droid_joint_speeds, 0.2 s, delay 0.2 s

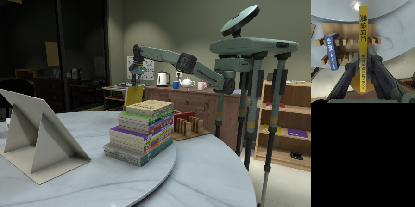R joints -12 113 83 79 71 92 -104, 725 -315 210, 9 -12 -99, 54 -83 15, 14. Torso joints 598. Base. Camera 1203 955 379, -44 -87 -21, -90 45 1

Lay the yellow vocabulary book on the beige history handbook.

[-0.88, -0.31, -0.41, 0.70, 0.15, -0.30, 0.16, 1.00, 0.000, 0.000, 0.000, 0.00]
